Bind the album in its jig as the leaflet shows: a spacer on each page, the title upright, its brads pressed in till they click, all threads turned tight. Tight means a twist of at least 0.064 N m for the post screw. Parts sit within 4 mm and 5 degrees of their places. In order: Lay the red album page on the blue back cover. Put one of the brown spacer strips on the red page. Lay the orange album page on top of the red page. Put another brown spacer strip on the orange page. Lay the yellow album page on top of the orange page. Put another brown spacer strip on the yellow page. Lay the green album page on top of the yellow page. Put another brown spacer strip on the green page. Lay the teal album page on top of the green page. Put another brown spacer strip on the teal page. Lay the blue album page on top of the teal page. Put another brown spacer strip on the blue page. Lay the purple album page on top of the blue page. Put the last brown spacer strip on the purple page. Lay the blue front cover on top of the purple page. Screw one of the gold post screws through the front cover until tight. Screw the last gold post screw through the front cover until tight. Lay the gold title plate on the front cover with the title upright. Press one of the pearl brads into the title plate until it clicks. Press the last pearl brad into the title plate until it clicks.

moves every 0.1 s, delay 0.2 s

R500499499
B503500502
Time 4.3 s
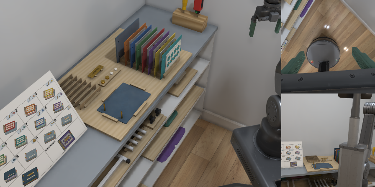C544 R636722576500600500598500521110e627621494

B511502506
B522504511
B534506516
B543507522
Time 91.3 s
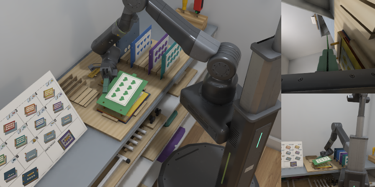C544 R462769533493520402512597519001e499671570

R502502499
R502504500
R502504500
R501504500
R501504499
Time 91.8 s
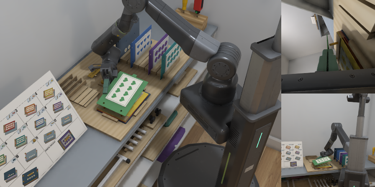C544 R462770533493520402512597519001e499672570

hold
hold
hold
R501500500501500500500
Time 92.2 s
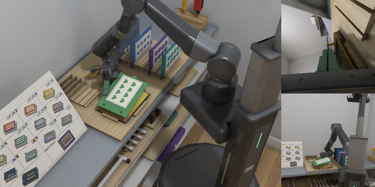C544 R462772532493520402512597519001e498673570

R501501500503500499500
R501502499504500498500
R501503499505500497500
R501503499505500497500
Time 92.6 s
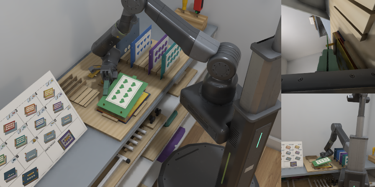C544 R462772532493523403514596522001e499672569

R501502499504500498510
R501501500502500499508
R501500500
hold
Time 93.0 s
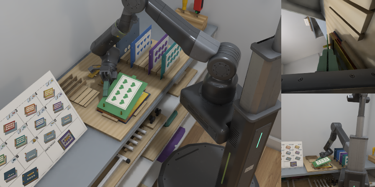C544 R462774532494529404517595527001e499671568

hold
hold
hold
hold
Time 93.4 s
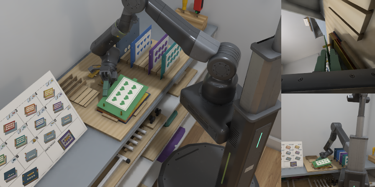C544 R462774532494529404517595528009e499671568

hold
R501499500503499500500
R500499500505499500500
R499500500508499499500
R499501501510499499500
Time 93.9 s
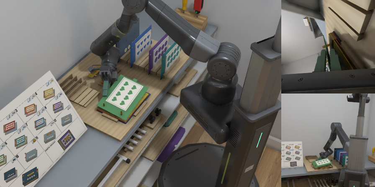C544 R462774533495532405517594530009e499669567

R498503502511498499500
R496505503510498499500
R494505504508499499500
R493502505506500499500
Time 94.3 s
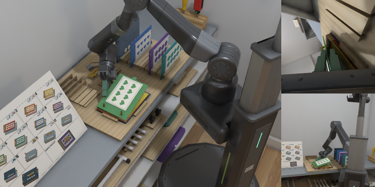C544 R461775533498545411517588544009e501665563

R493497505506500500500
R494492504506499500500
R495487502507499499500
R497486501507499499500
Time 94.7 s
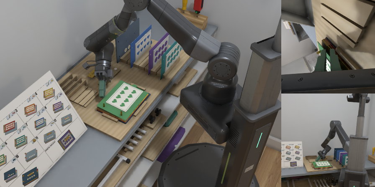C544 R457775535499553415518584552008e502663561

R499490500505499500500
hold
hold
hold
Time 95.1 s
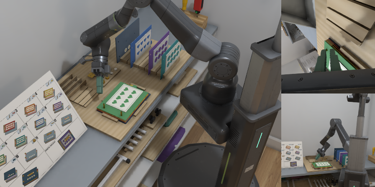C544 R456771536500560420517579559008e504659558

R499493499504495502509
R497488499508490505500
R493484500511485508500
R489485503513481510500
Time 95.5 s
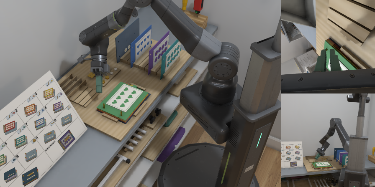C544 R455769536504564424510576564016e505657555

R485489505515479510500
R483496508516480510500
R480501510515480511500
R479503512515480511500
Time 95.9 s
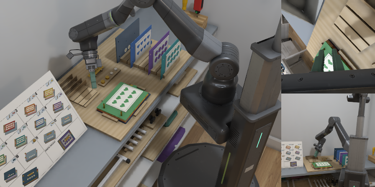C544 R448765538513580442479560577017e505654547

R478504512515480510500
R477504512516480510500
R477504512516479510500
R477504512515479511500
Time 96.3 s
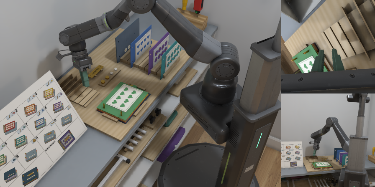C544 R438766543514593466447537577017e502657541

R479506512515480511500
R482507511515481511500
R488507508513484509500
R494507505510487507500
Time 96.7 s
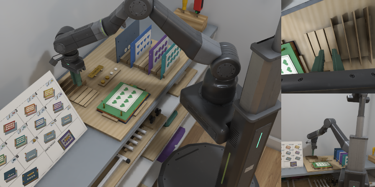C544 R428769549506599490422511562017e500659536

R499505503506493504500
R501501501
hold
hold
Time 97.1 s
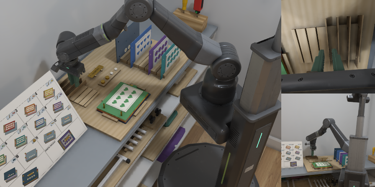C544 R427771550500600500415500552017e500659533

R501505500
R501511500
R501515500
R501516499
R502514499
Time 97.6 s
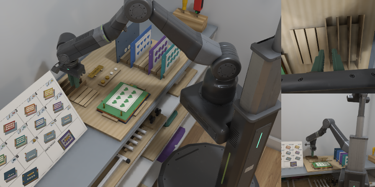C544 R426774550500600500415500553017e499661533

R501510500
hold
R501501500
R502499500500500500483
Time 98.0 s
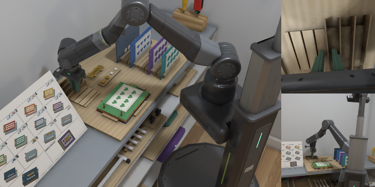C544 R426780550500600500415500553017e497663533

hold
R501499500
hold
hold
hold
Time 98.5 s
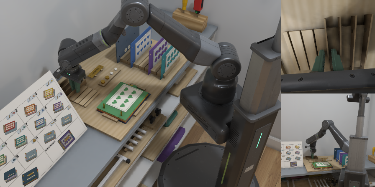C544 R427780550500600500415500553002e497663533

hold
hold
R502490499500501500500
R504480499499503500500
R512473497498509500500
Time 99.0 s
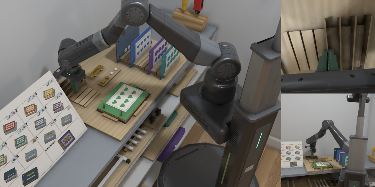C544 R427779550500600500415500553002e498662533

R519471495497516500500
R525477491495522499500
R530487488494525498500
R532494485494527498500
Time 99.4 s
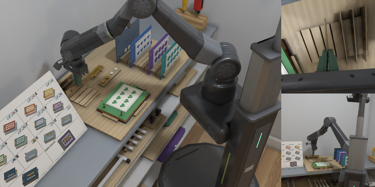C544 R434768548500600495429504570002e505653534

R532497484495527499500
R532498483495527499500
R532498483494527498500
R532498484494527498500
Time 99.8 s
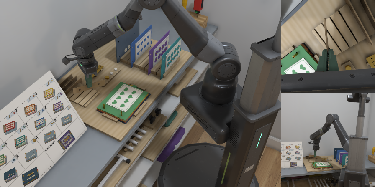C544 R446767542499599488458510590002e512646533

R532498485494528499500
R532498484494528499500
R531499484494527498500
R530502485494527498500
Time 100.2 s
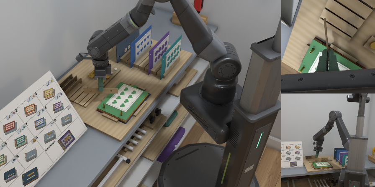C544 R461766534493598480504520598002e523637532

R528505486494526499500
R524511488495523499500
R519515491496519499500
R511514495498511499500
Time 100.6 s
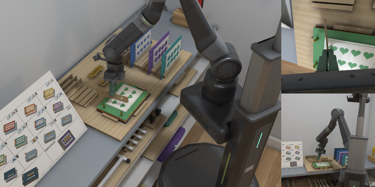C544 R473769528487596476541528587002e528633530

R505510498499505500500
R502505500
hold
R501500500
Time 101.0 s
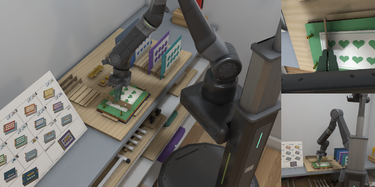C544 R475773527485596475550529581002e527634529

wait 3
R500499501
R500500501
hold
hold
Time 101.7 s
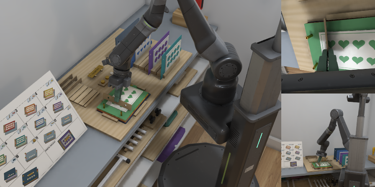C544 R475774527484596475550529581002e526635529

hold
R501499500500500500540
R501499500500500500540
R501499500500500500540
R501499500500500500531
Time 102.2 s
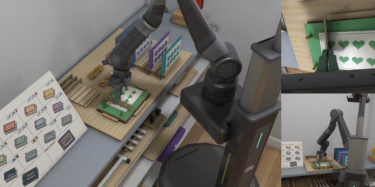C544 R475774527485596475550529581015e526635529

hold
hold
R501501501502500499500
R502504502506500496500
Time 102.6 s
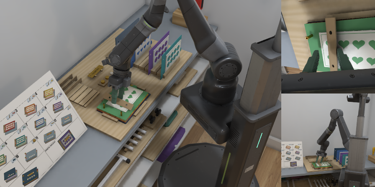C544 R475774527485596475550529581046e526635529

R503506503510500493500
R503508504513500492500
R503507504514500492500
R502506504512500494500
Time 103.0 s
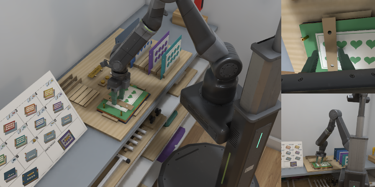C544 R476776528494599488552513584046e524637525

R502503503507500496500
hold
R501500501501500500500
hold
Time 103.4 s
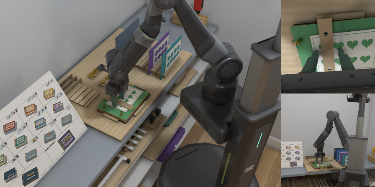C544 R477778529500600500553500585046e521639521

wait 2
R501500500500500500460
R501500500500500500460
R501500500500500500460
hold
R501500501500500500460
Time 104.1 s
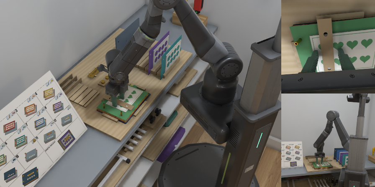C544 R476778529500600500553500585042e521639521

R501500501500500500490
R501500501500500500490
R501500500500500500490
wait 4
R499493497
R498486492
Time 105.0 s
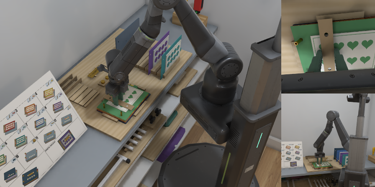C544 R477778529500600500553500585027e521639521

R496482484
R493483477
R491489476
R490496479
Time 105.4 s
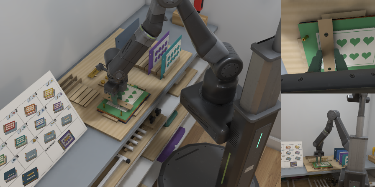C544 R475773524500600500553500585027e526636518

R493501486499499500500
R496503492
R499502497
hold
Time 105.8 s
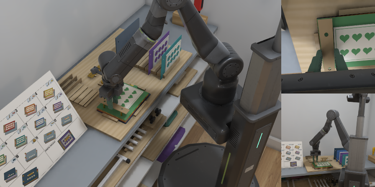C544 R471771516500600500552500585027e525637515

hold
R500500501
R499501501
R499502501
R500503501
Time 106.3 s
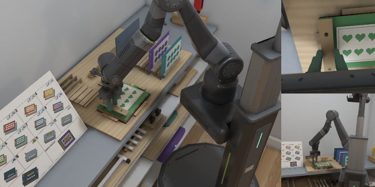C544 R471772515500600500552500585027e525638515

R501504501
R501504501
hold
hold
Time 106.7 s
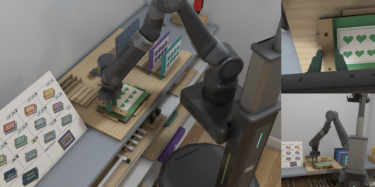C544 R471774515500600500552500585027e523639514

hold
R501504500
R501508500
R501509500
R501508501500500500510
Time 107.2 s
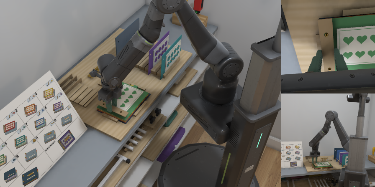C544 R471775515500600500552500585027e522640514

R501505501500500500507
hold
hold
hold
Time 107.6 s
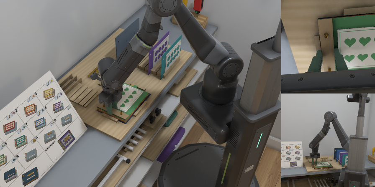C544 R471778515500600500552500585027e520641514

hold
hold
hold
R501488502
R503475504500499501488
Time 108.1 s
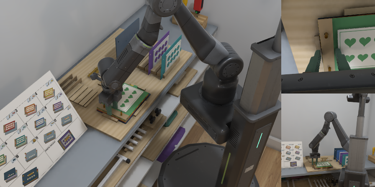C544 R471778515500600500552500585034e520641514

R510467511499494505500
R517465520498489510500
R523466528497484514500
R526468532496481516500
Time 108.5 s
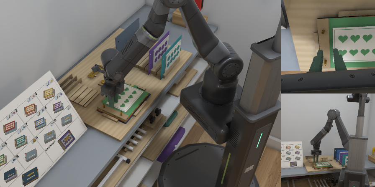C544 R474765520493600498544505589022e533632519

R527470532496480517500
R527471531496480517500
R527473530496481516500
R526474529497481515500
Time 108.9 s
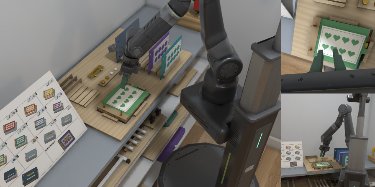C544 R486752534470594486514519597022e556621531

R525475528497481515500
R526476528497481515500
R527477528497481516500
R529482528496480516500
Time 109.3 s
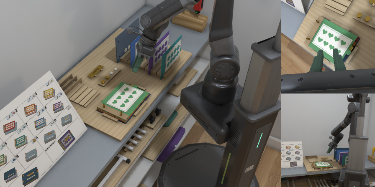C544 R497741546455585471482523596022e574617537

R531488529496479516500
R533492531496479518500
R536495532496478519500
R538498532495478518500
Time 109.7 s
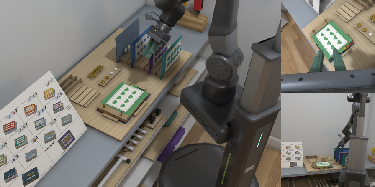C544 R510735559446569452450519584022e575617544

R537500532495479516500
R534505533496481514500
R530509533497484512500
R524512529498487509500
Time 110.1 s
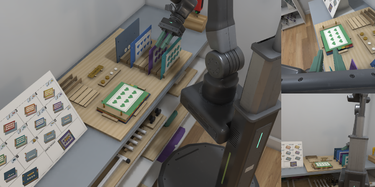C544 R525735573448552432424507564022e569623567

R519511523498490507500
R511508513499494504500
hold
R501500499
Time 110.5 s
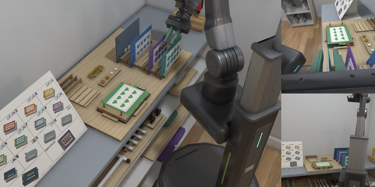C544 R533739584452544424415500553022e567630583

hold
hold
R500505499
R500510499
